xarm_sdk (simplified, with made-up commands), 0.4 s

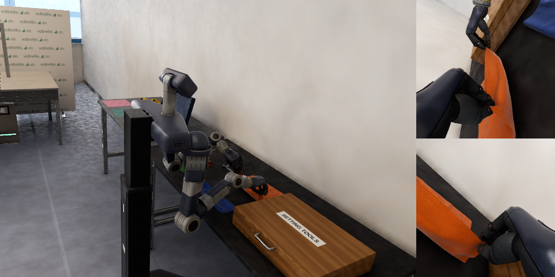R 521 -122 932, 52 0 -86, 84 17 51, 0, tips 15 39 124, 22 51 126, 5 48 125, -13 47 122, -27 49 109. L 521 131 932, 39 -26 -88, -6 95 -30, 0, tips 13 -40 125, 21 -48 125, 3 -49 126, -13 -47 122, -28 -49 110. Base. Camera -475 -1376 1799, 43 83 -35, 90 -43 8
right.set_servo_cartesian([521.0, -121.9, 931.6, 149.2, 5.0, 98.5])
right.set_gripper_position(0)
right.move_thumb(14.8, 39.0, 124.4)
right.move_index(22.1, 50.6, 125.7)
right.move_middle(4.7, 47.7, 124.9)
right.move_ring(-12.8, 47.2, 121.9)
right.move_little(-27.2, 48.7, 109.2)
left.set_servo_cartesian([521.1, 131.1, 931.8, -161.0, 20.7, -169.6])
left.set_gripper_position(0)
left.move_thumb(12.9, -39.9, 124.7)
left.move_index(21.2, -48.4, 125.0)
left.move_middle(3.0, -49.3, 126.5)
left.move_ring(-13.0, -46.6, 122.0)
left.move_little(-27.8, -48.7, 109.6)
base.move(0.0, 0.0, 0.0)

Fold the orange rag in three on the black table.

right.set_servo_cartesian([487.8, -121.8, 906.8, 148.4, 5.4, 98.4])
right.set_gripper_position(2)
right.move_thumb(17.8, 60.8, 115.6)
right.move_index(19.6, 36.3, 119.5)
right.move_middle(4.9, 42.3, 122.0)
right.move_ring(-12.7, 47.2, 121.9)
right.move_little(-27.1, 49.3, 109.2)
left.set_servo_cartesian([488.6, 131.3, 908.1, -161.4, 18.8, -169.8])
left.move_thumb(17.4, -61.3, 115.9)
left.move_index(19.7, -37.9, 120.8)
left.move_middle(4.6, -41.5, 122.5)
left.move_ring(-13.0, -46.5, 122.0)
base.move(-0.1, 0.0, 0.0)
